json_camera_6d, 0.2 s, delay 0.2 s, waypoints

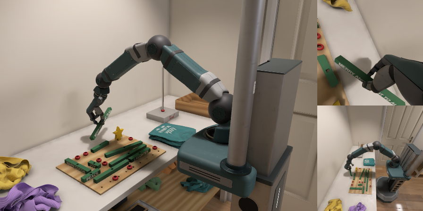R -301 89 1335, 32 88 36, -92 18 36, 7, tips 15 31 125, 15 61 126, 7 45 63. Base. Camera 1371, 0 -94 -33
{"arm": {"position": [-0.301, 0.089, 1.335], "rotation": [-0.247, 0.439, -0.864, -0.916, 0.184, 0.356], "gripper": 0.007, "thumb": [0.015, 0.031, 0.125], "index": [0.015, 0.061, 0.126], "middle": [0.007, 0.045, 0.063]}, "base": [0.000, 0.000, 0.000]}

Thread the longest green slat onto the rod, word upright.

{"arm": {"position": [-0.301, 0.114, 1.386], "rotation": [-0.699, 0.162, -0.696, -0.715, -0.179, 0.676], "gripper": 0.000, "thumb": [0.016, 0.043, 0.122], "index": [0.018, 0.050, 0.122], "middle": [0.007, 0.045, 0.063]}, "base": [0.000, 0.000, -0.001]}
